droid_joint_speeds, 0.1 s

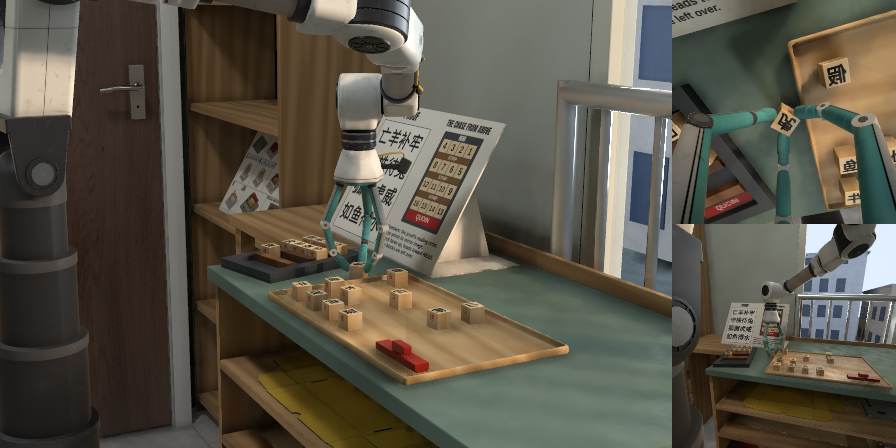R joints 80 22 -109 74 -94 66 14, 551 -43 811, 0 0 -100, -77 -64 0, 25, tips 0 -16 199, 17 9 200, -18 10 200. Torso joints 435. Base. Camera -399 -1488 1267, 52 83 -22, 85 -53 0

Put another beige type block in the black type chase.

[0.21, 0.06, -0.02, 0.16, 0.13, 0.11, 0.04, 0.94, 0.000, 0.000, 0.000, 0.000, 0.000, 0.000, 0.000, 0.000, 0.000, 0.000, 0.000, 0.000, 0.00]
